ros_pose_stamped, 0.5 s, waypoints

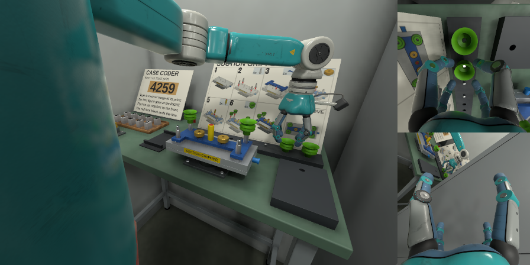R 420 -252 300, 39 91 -17, 91 -36 20, 126, tips 0 -73 123, 72 0 123, 0 72 123, -72 0 123. L 558 300 58, -1 0 -100, -29 -96 0, 50, tips 0 32 123, 32 0 123, 0 -32 123, -32 0 123. Base. Head 59 23. Camera 124 79 253, 47 79 -40, 86 -52 0
right_pose: {position: {x: 0.4199, y: -0.2525, z: 0.2999}, orientation: {x: -0.591, y: -0.483, z: -0.574, w: 0.297}}
right_gripper: {position: 0.1261}
right_thumb: {thumb_x: 0.0000, thumb_y: -0.0726, thumb_z: 0.1232}
right_index: {index_x: 0.0724, index_y: 0.0000, index_z: 0.1233}
right_middle: {middle_x: 0.0000, middle_y: 0.0724, middle_z: 0.1233}
right_ring: {ring_x: -0.0724, ring_y: 0.0000, ring_z: 0.1233}
left_pose: {position: {x: 0.5582, y: 0.3005, z: 0.0580}, orientation: {x: 0.989, y: -0.145, z: -0.004, w: 0.001}}
left_gripper: {position: 0.0500}
left_thumb: {thumb_x: 0.0000, thumb_y: 0.0316, thumb_z: 0.1231}
left_index: {index_x: 0.0316, index_y: 0.0000, index_z: 0.1233}
left_middle: {middle_x: 0.0000, middle_y: -0.0318, middle_z: 0.1232}
left_ring: {ring_x: -0.0316, ring_y: 0.0000, ring_z: 0.1231}
base: {forward: 0.0000, left: 0.0000, turn_left: 0.000}
head: {pan: 1.029, tilt: 0.409}

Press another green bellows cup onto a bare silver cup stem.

right_pose: {position: {x: 0.4197, y: -0.2525, z: 0.3004}, orientation: {x: -0.591, y: -0.483, z: -0.574, w: 0.297}}
left_pose: {position: {x: 0.5574, y: 0.3009, z: 0.0421}, orientation: {x: 0.989, y: -0.146, z: -0.005, w: -0.001}}
left_gripper: {position: 0.0343}
left_thumb: {thumb_x: 0.0000, thumb_y: 0.0229, thumb_z: 0.1231}
left_index: {index_x: 0.0234, index_y: 0.0000, index_z: 0.1233}
left_middle: {middle_x: 0.0000, middle_y: -0.0236, middle_z: 0.1232}
left_ring: {ring_x: -0.0234, ring_y: 0.0000, ring_z: 0.1231}
base: {forward: 0.0000, left: 0.0000, turn_left: 0.001}
head: {pan: 1.020, tilt: 0.411}
